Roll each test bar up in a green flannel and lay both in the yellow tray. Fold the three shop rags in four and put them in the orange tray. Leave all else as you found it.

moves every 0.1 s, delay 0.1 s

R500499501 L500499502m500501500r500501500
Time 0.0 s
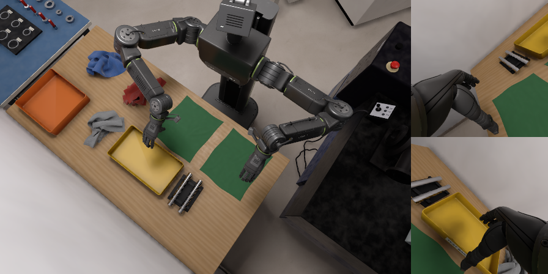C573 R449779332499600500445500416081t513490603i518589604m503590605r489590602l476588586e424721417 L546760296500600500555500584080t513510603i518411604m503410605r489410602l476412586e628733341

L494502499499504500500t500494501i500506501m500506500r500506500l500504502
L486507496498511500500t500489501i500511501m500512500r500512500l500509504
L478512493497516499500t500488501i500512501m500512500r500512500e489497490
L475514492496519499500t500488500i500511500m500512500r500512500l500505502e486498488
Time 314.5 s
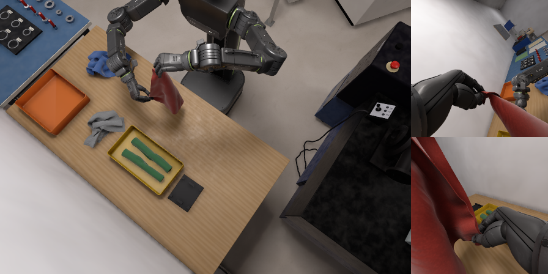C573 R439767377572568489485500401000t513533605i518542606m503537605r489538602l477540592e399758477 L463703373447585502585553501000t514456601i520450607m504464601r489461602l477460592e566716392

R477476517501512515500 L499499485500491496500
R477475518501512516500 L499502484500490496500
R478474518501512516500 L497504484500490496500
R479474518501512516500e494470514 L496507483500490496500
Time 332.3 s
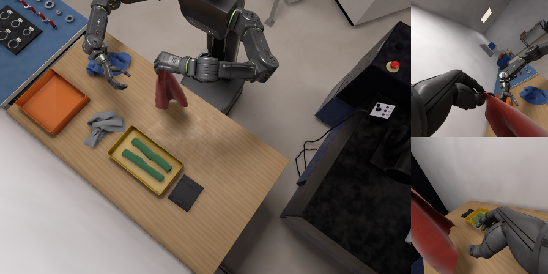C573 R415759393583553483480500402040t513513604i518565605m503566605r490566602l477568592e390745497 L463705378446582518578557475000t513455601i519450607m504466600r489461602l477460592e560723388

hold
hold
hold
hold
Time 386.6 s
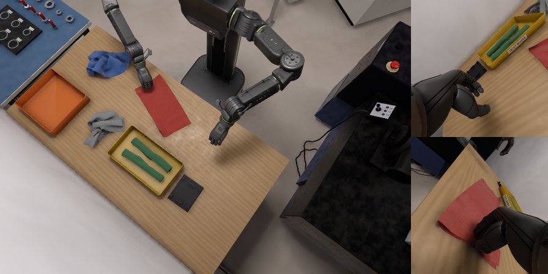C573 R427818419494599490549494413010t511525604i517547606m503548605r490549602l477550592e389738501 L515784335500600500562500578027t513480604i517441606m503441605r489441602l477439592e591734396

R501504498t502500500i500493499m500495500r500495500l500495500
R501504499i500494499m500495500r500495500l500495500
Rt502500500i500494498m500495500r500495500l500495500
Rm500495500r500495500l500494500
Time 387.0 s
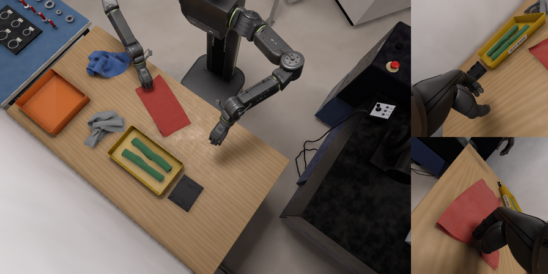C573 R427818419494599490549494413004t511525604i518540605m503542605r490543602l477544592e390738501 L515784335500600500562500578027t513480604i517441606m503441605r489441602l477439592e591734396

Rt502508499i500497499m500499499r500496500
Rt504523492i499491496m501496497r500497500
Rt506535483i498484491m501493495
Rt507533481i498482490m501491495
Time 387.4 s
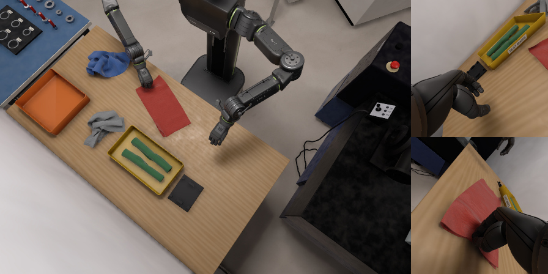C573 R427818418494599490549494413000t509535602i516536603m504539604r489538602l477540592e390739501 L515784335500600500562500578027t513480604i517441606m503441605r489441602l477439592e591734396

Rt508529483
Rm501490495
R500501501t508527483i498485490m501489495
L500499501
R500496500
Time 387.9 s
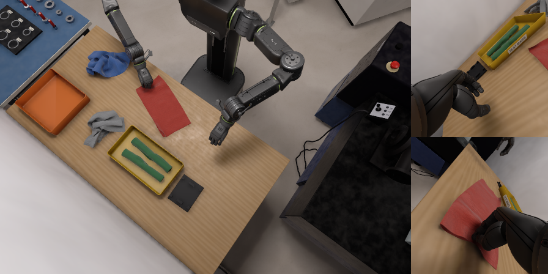C573 R427818418494599489549494413000t510538601i517533602m503540605r490538602l477540592e389739501 L515784335500600500562500578027t513480604i517441606m503441605r489441602l477439592e592734396

R502486499
R504477497500500501500i498486491
R506473496501500503500m501488493
R506474495502500505500
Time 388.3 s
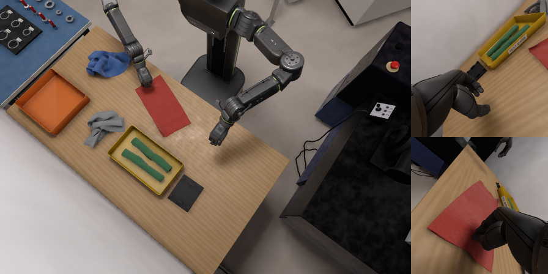C573 R428812417493599490549495413000t510538601i517533602m504540606r490538602l477540592e390735501 L515783335500600500562500578027t513480604i517441606m503441605r489441602l477439592e592734396

R506475494502501506500t508527483m501487493
R505480495502501505500i499488493m502491494r500504500l500504500
R503488497
Rt506522488i499491495m502493495
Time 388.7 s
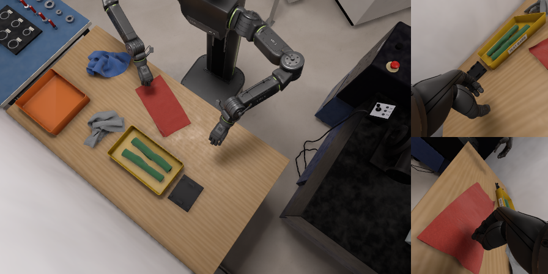C573 R429805415487599492548500412000t510539601i517535603m502540605r490541602l477542592e392730499 L515784335500600500562500578027t513480604i517441606m503441605r489441602l477439592e592734396

Rt504514493i500495497m502495497
Rt503505498i501499500m501497499
R499501502500501499500t503503498i502501500m498497498r500502500l500502500
R498503503501502497500t503493501i503508503m499506500r500508501l500506500
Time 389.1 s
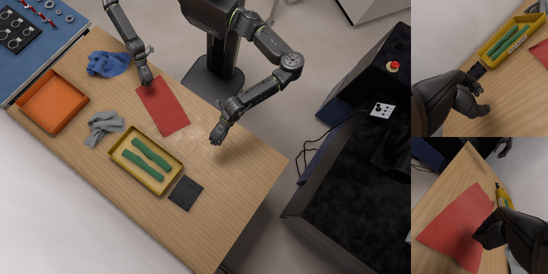C573 R429805415487599493548500412000t509539601i517536603m504543606r490542602l477544592e392730498 L515784335500600500562500578027t513480604i517441606m503441605r489441602l477439592e592734396

R497505504501503495500t501482502i503520504m499514500r500515501l499516500
R496506504501503494500t501478503i503523504m499517501r500517500l500514500
R495506504501503494500i502520501m500513500r500511499
R495506504502503494500t501491501i500513500m500508500r500507499l500507500
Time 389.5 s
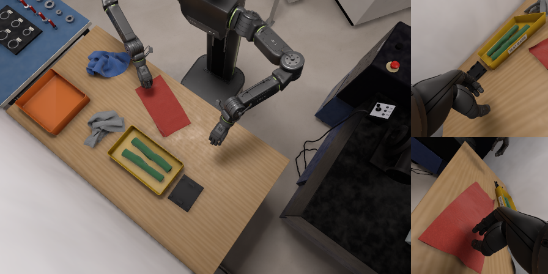C573 R429807416492600494545498411021t510522603i520552608m502557606r489558603l477558592e391731499 L515784335500600500562500578027t513480604i517441606m503441605r489441602l477439592e592734396

R495506505502503494500i499507497m501503499l500505500
R496506505502503494500t501499500i498503498
R496506504501503495500
R497508503
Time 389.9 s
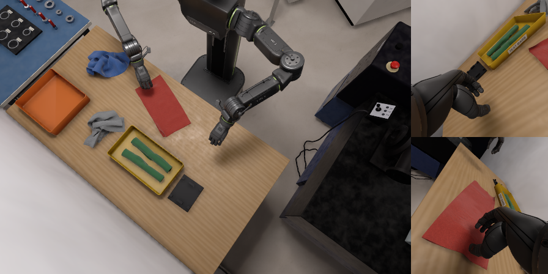C573 R427809417499600497542498409033t511516604i519562606m503562606r489562602l477563592e390733501 L515784335500600500562500578027t513480604i517441606m503441605r489441602l477439592e592734396

R499510502t501501501i499500500e498510500
R500511502
R501510501
R501510501
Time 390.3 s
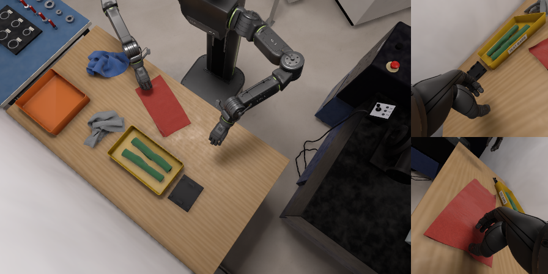C573 R427813418501600497541497409032t512517604i518562606m503562605r489562602l477564592e390737501 L515784335500600500562500578027t513480604i517441606m503441605r489441602l477439592e592734396

R501509501500500500500
hold
hold
hold
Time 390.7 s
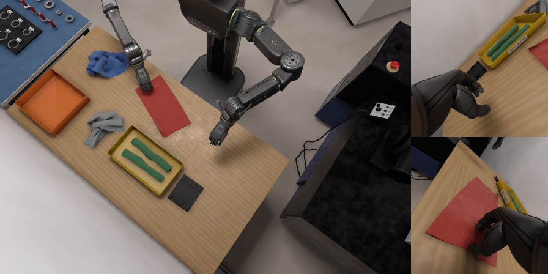C573 R427815418501600497541497409032t512517605i518562606m503562605r489562602l477564592e390738501 L515784335500600500562500578027t513480604i517441606m503441605r489441602l477439592e592734396

hold
R500502501501500500500
R500506501
R500508501502500501500
R500508501
R501506501501500501500
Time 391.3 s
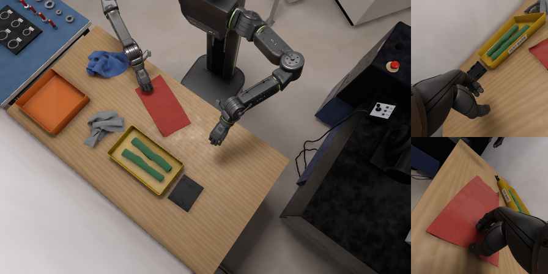C573 R427817418501600499541499409032t512517605i518562606m503562605r489562602l477564592e390739500 L515784335500600500562500578027t513480604i517441606m503441605r489441602l477439592e592734396

R501503501
hold
Rt501500500
hold
hold
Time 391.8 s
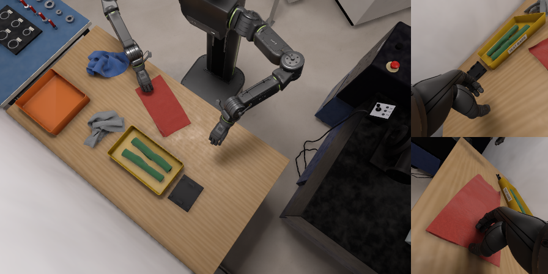C573 R427818418500600500541500409032t512517604i518562606m503562605r489562602l477564592e390739499 L515784335500600500562500578027t513480604i517441606m503441605r489441602l477439592e592734396

Rt501505500i500494500m500495500r500495500l500496500
hold
Ri500494500m500495500r500495500
Rt500505500i500496500m500495500r500495500l500495500
hold
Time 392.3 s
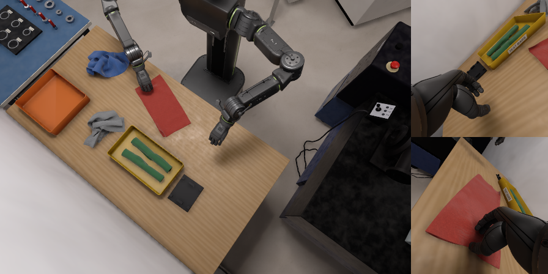C573 R427818418500600500541500409025t512519605i518557606m503556605r489556602l477559592e390739499 L515784335500600500562500578027t513480604i517441606m503441605r489441602l477439592e592734396

Rt500506500
Rt501508498i500493498m500498499r500495500l500495500
Rt503521494i499486496m500495498r500493500l500493500
Rt503527489i499484494m500493497
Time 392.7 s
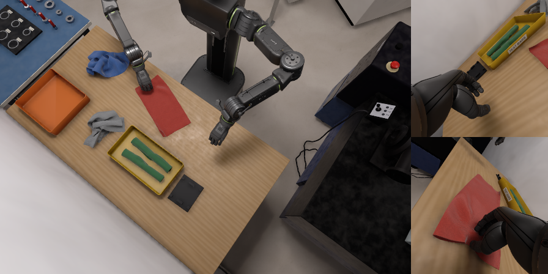C573 R427818418500600500541500409017t512523604i518553605m503553605r489552602l477554592e390739499 L515784335500600500562500578027t513480604i517441606m503441605r489441602l477439592e592734396

Rt502518494i500490497
Rt501506498i500495499m500498500r500498500l500497500
R500501502t501502500i500497500m500500501r500498500
Rt500499501i500498500r500497500l500497500
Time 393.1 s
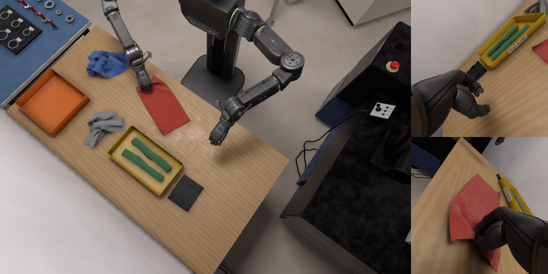C573 R427818417500600500541500409000t513534602i517547604m503548603r489547602l477548592e390739499 L515784335500600500562500578027t513480604i517441606m503441605r489441602l477439592e592734396

Rt500498501m500500501r500497500
Rt500497501i500499500m500501501l500498500
Rt500497501
R500502502t500496501m500501501
Rr500499500
Rt500496502i500500501
Ri500501501
Rt500499501i500499500l500499500
Rt501511496i500492497m500496499r500499500
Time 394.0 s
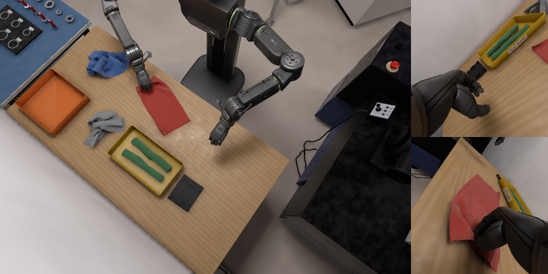C573 R427818417500600499541500409002t513532603i517546605m503548604r489543602l477545592e390739499 L515784335500600500562500578027t513480604i517441606m503441605r489441602l477439592e592734396

Rt503524488i499485494m500493497l500498500
Rt504531481i499481490m501490495
Rt505531481i499480490m501491496r500498500
Ri501480490
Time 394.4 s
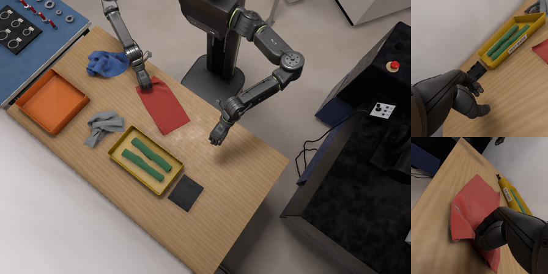C573 R427818418500600499541500409000t513534602i516546605m504545604r489543603l477543592e390739499 L515784335500600500562500578027t513480604i517441606m503441605r489441602l477439592e592734396

Rl500499500
Rt504530481i498479490m499490495r500499500
Rl500499500
Rt504531481r500499500
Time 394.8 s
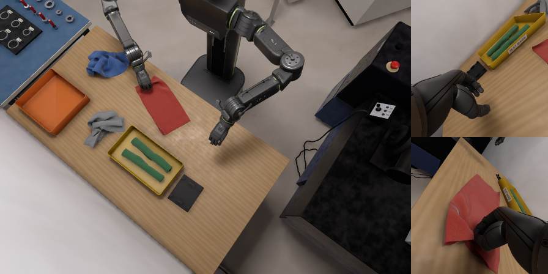C573 R427818417500600499541499409000t513535602i518545605m503544604r489541603l477543592e390739499 L515784335500600500562500578027t513480604i517441606m503441605r489441602l477439592e592734396

Ri498479489m502492496r500498500l500498500
Rt504532481
Ri498478489m502493497
hold
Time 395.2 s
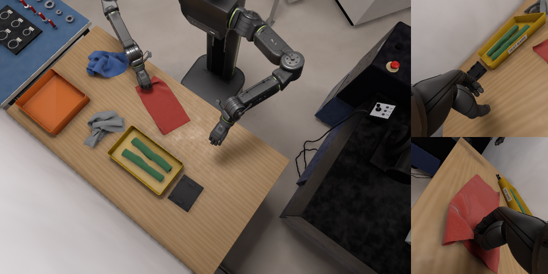C573 R427818418500600499541499409000t514535603i518545606m503542604r489539603l477541592e390739499 L515783335500600500562500578027t513480604i517441606m503441605r489441602l477439592e592734396

Rt504532480m501492496
Ri498477489m501491496l500499499
hold
Rt505533479i498476488
hold
R500502502m502492496
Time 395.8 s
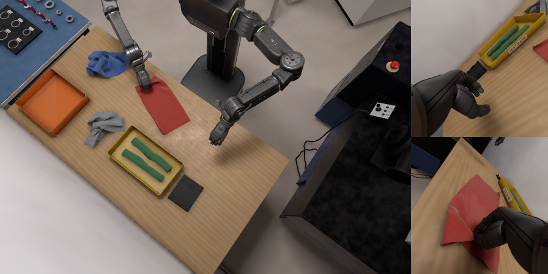C573 R427818417500600499541499409000t514535603i518545606m502541604r489539603l477540591e390739499 L515784335500600500562500578027t513480604i517441606m503441605r489441602l477439592e592734396

R501494501
R502485499
R503479498499500502500
R504477497499499504500i497475487
R504478496498499505500
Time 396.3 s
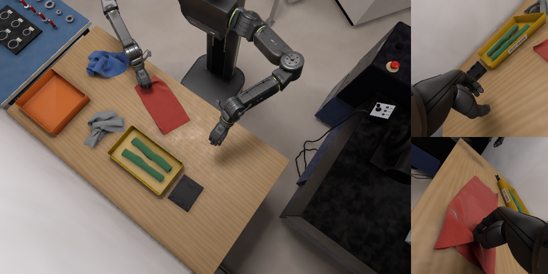C573 R427814417499600500541500409000t514536603i518545606m502540603r489539603l477540591e390737499 L515784335500600500562500578027t513480604i517441606m503441605r489441602l477439592e592734396

R504481496498498505500t504533479
R503487498m502493496
Rt504533479
hold
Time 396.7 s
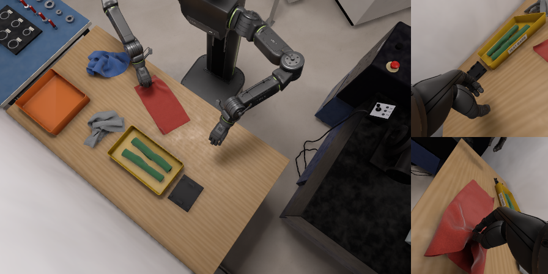C573 R428808415494600498542500409000t514536603i519545606m502540604r489539603l477540591e391733499 L515784335500600500562500578027t513480604i517441606m503441605r489441602l477439592e592734396

Rm502492496
hold
hold
Rt504533479
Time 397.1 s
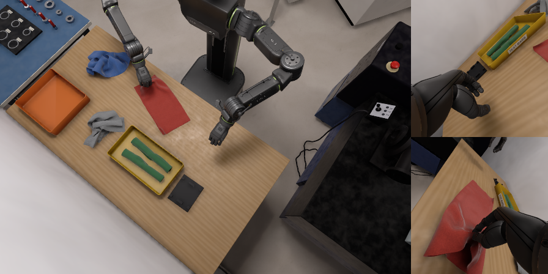C573 R428807415494600497542500409000t514536603i519546606m502539604r489539603l477540591e391733499 L515784335500600500562500578027t513480604i517441606m503441605r489441602l477439592e592734396

hold
R498504505500501498500
R495508509501501497500i496474487
R493512512502501495500e498503506
R493513513502502495500t504534478e502489501
R494513511m502492495e503491497
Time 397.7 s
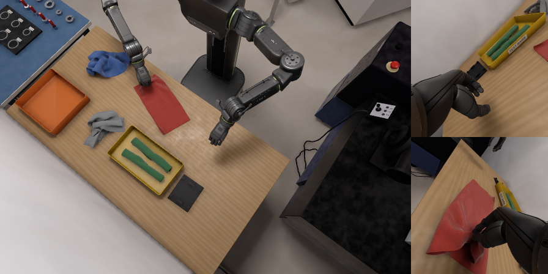C573 R427810417497600499542500409000t514536603i519545606m502539604r489539603l477540591e390734501 L515784335500600500562500578027t513480604i517441606m503441605r489441602l477439592e592734396

R496513509e501499498
R497513507e498509501
R497512507m501491495e497512503
R498509505
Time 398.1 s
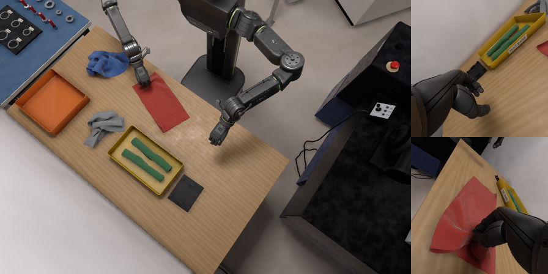C573 R425814420500600500540500408000t514536604i519545606m504540604r489539603l477540591e390733501 L515784335500600500562500578027t513480604i517441606m503441605r489441602l477439592e592734396

hold
R500501502i496474486
hold
hold
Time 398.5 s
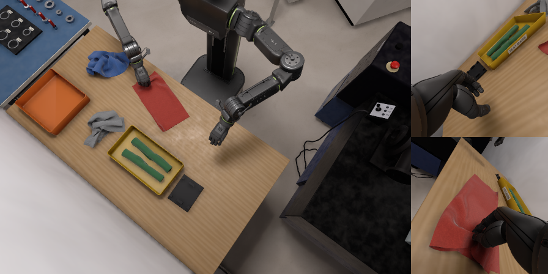C573 R425817421500600500540500408000t514537603i519546607m502539604r489539603l477540591e390735502 L515784335500600500562500578027t513480604i517441606m503441605r489441602l477439592e592734396

Rt504531481i497476488m502494496r500501500l499502501
Rt501514492i498490495m501503499r499510501l497509502
Rt499490500i499510500m500517501r499518501l498520501
Rt499479501i500516499m500519501r500521500l500521500
Rt499476502i500518499m501517501
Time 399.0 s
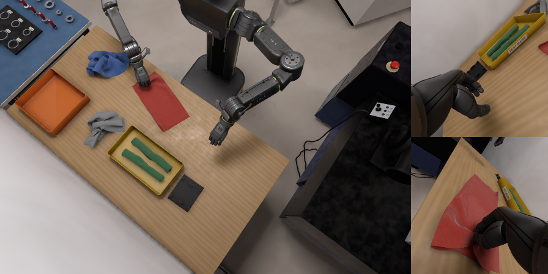C573 R425817421500600500540500408010t513530603i518553606m502552605r488555603l475557593e390735502 L515784335500600500562500578027t513480604i517441606m503441605r489441602l477439592e592734396

Rt499485501i500511499m501511500r501508499
Rt500495500i500503499m501506500l501503499
Ri500499500
hold
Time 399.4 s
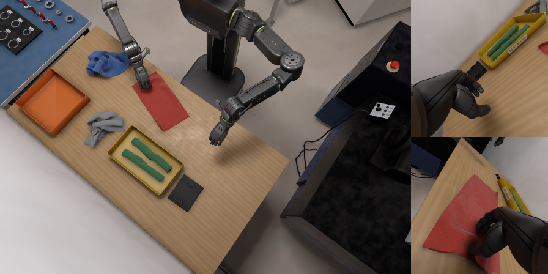C573 R425817421500600500540500408035t513515604i518563605m504563605r489563602l477564592e390735502 L515784335500600500562500578027t513480604i517441606m503441605r489441602l477439592e592734396

hold
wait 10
R500493501e504487495 L495499507500501500500t500501500m500499500r500499500l500499500
R499487501e504483498 L491499513500502500500
R499482502e503485502 L487499518500503500500
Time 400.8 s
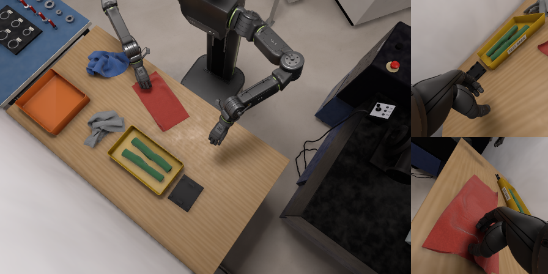C573 R425815421500600500540500408035t513515604i518562605m504563605r489563602l477564592e390734502 L514784336500600500562500578027t513481604i517441606m503441605r489441602l477439592e592734396

R499486502500501500500e501493503 L488499518
Re500498502 L491499514500502500500
hold
hold
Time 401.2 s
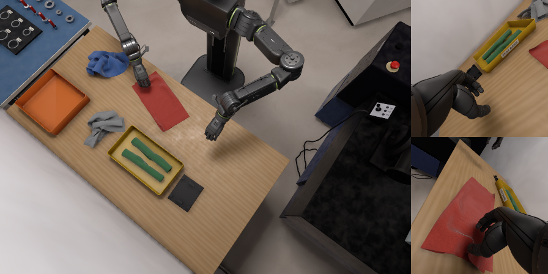C573 R424811422500600500539500408035t513515604i518562605m504563605r489563602l477564592e391730503 L510783341500600500565500576028t513481604i517441606m503440605r489440602l477439592e591734396

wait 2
L500499501
R500498501500501500500 L499499503
R497493502501505498500e498504506 L493500512500501500500
R493487503502509495500e496508514 L486501522500503500500
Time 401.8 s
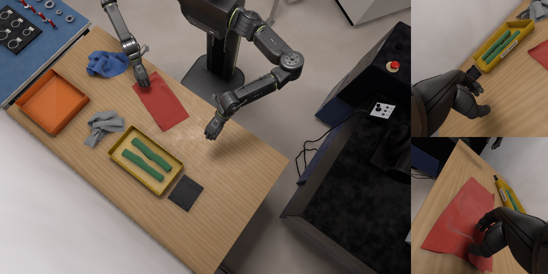C573 R424811422500600500538500407035t513515604i518562605m504563605r489563602l477564592e390730504 L509784342500600500565500576028t513481604i517441606m503440605r489440602l477438592e591733396

R489483504503513492500e495511518 L480502530500504500500
R487481504502514491500e495512520 L478503533500504500500
R485483505502515490500e495514521 L476504536500504500500
R484487506501515489500e495517523 L474505538500504500500
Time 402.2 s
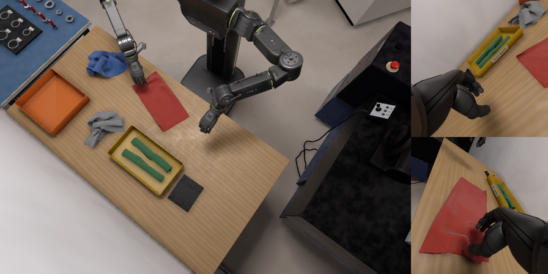C573 R420805423511599502522500403035t513515604i518562605m504563605r489563602l477564592e389734511 L502785352500600500568500573028t513481604i517441606m503440605r489440602l477438592e589732395

R482489507500515488500 L472506540500505500500
R482490507500515487500 L472506541500505500500
R482490508500515487500 L472507541501505500500
R482490508500515487500 L472506540501505500500
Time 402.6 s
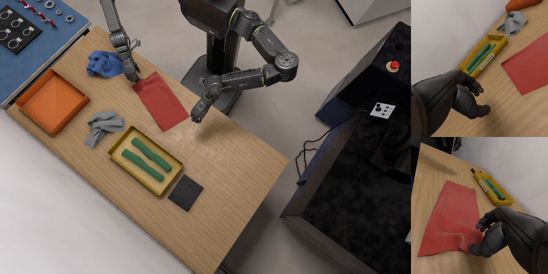C573 R414801425526597499504498400035t513515604i518562605m504563605r489563602l477564592e388739519 L492787366500600499572500569028t513481604i517441606m503440605r489440602l477438592e583730392

R482490507500515488500 L472507540501505501500e473492492
R482490507499515488500 L472507540500504501500
R482490507499515488500 L472507541500504501500
R483491508499514487500 L473507540500505500500
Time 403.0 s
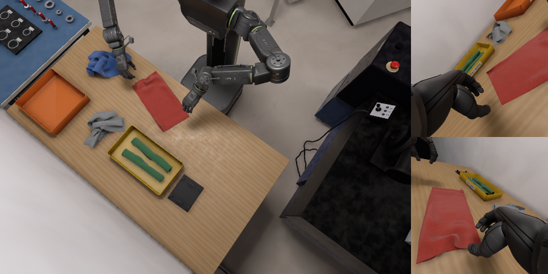C573 R408798427539592493486498401035t513515604i518562605m504563605r489563602l477564592e388741526 L482790380500600500576500565028t513481604i517441606m503440605r489440602l477438592e574728389

R485492507498514488500 L475507537
R487494507497514489500 L477508533500504500500
R488495507496514491500 L479508530e467497496
R489495507495514491500 L480509529501503501500e468498497
